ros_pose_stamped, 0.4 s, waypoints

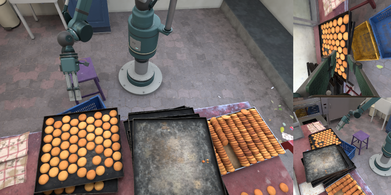R 916 152 148, 50 49 -71, -51 -49 -71, 45. Camera 1141 712 991, -46 -23 -86, -56 83 7
pose: {position: {x: 0.9158, y: 0.1520, z: 0.1479}, orientation: {x: -0.851, y: 0.360, z: -0.147, w: 0.353}}
gripper: {position: 0.0448}

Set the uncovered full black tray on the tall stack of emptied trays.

pose: {position: {x: 0.9171, y: 0.1540, z: 0.1044}, orientation: {x: -0.851, y: 0.361, z: -0.147, w: 0.352}}
